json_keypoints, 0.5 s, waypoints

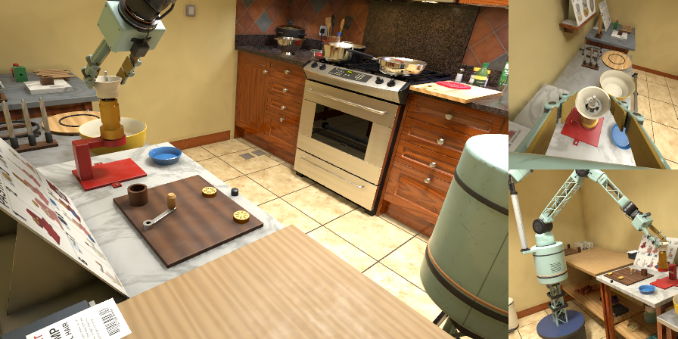R -922 -489 1081, -70 -12 -70, -17 99 0, 83. Base. Camera 64 -814 1299, -66 61 -44, 65 76 7
{"arm": {"points": [-837.7, -474.3, 1165.7, -912.8, -539.7, 1081.2, -930.3, -438.1, 1081.1]}, "base": [0.0, 0.0, 0.000]}

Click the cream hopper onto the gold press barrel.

{"arm": {"points": [-837.6, -474.1, 1142.8, -913.5, -534.1, 1058.4, -929.3, -443.7, 1058.1]}, "base": [-0.1, 0.1, 0.000]}
